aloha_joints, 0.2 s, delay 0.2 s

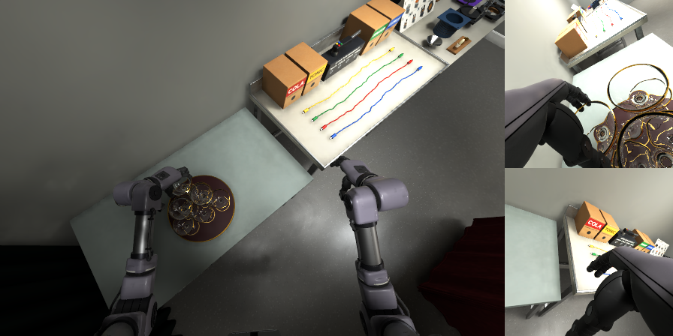R joints -8 16 127 11 -80 10, 420 -320 339, 0 0 -100, 100 0 0, 96, tips 15 -8 124, 26 102 125, 5 103 125, -11 40 66, -27 38 60. L joints -1 13 104 34 -71 -34, 458 277 235, 1 0 -100, -81 59 0, 85, tips 15 2 125, 25 -98 125, 5 -97 125, -12 -43 55, -28 -40 51. Torso joints 698. Base. Head -3 69. Camera 216 -3 1011, 36 -2 -93, -5 -100 0
[-0.013, 0.231, 1.813, 0.587, -1.244, -0.594, 0.88, 0.015, 0.002, 0.125, 0.025, -0.098, 0.125, 0.005, -0.097, 0.125, -0.012, -0.043, 0.055, -0.028, -0.040, 0.051, -0.147, 0.279, 2.209, 0.199, -1.396, 0.169, 1.00, 0.015, -0.008, 0.124, 0.026, 0.102, 0.125, 0.005, 0.103, 0.125, -0.011, 0.040, 0.066, -0.027, 0.038, 0.060, 0.698, 0.000, 0.000, 0.000, -0.054, 1.199]

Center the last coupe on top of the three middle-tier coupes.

[-0.001, 0.264, 1.870, 0.598, -1.293, -0.537, 1.00, 0.015, 0.011, 0.124, 0.026, -0.105, 0.124, 0.005, -0.107, 0.125, -0.012, -0.040, 0.063, -0.028, -0.039, 0.054, -0.147, 0.277, 2.208, 0.198, -1.397, 0.168, 1.00, 0.015, -0.009, 0.124, 0.026, 0.102, 0.126, 0.005, 0.103, 0.126, -0.011, 0.040, 0.066, -0.027, 0.037, 0.059, 0.698, 0.000, 0.000, 0.000, -0.055, 1.199]
